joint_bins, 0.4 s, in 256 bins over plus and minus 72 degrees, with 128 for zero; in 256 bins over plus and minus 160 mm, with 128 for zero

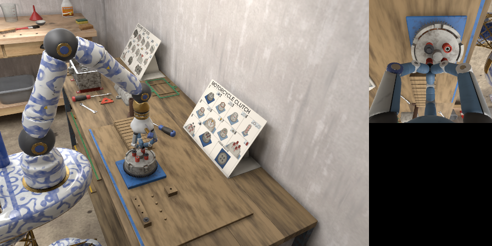R joints 6 15 -1 121 0 43 -149, 433 -45 130, 0 -1 -100, -79 61 -1, 4, tips 0 -12 132, 8 5 133, -8 5 133. Torso joints 535. Base. Camera -36 -923 919, 51 66 -56, 82 -57 7

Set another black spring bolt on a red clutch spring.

128 129 129 128 128 128 125 0 128 128 128 128 128 128 128 128 128 128 128 128 128
